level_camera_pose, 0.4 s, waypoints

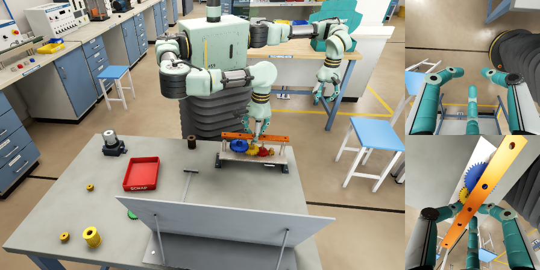R 183 543 701, -1 100 1, 14 0 99, 27, tips 0 -29 147, 17 9 146, -12 9 147. L 521 523 933, 0 100 0, -91 0 -42, 38, tips 0 27 147, 23 -14 147, -23 -13 147. Base. Camera 687, -2 61 79, 100 3 0
R546636425499600501514500599027t500500500i500500500m500500500 L630631483500600500409500458038t500500500i500500500m500500500 B500500500

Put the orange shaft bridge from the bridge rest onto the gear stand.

R546638425499600501514500599011t500506498i500497500m502494498 Lm499499500
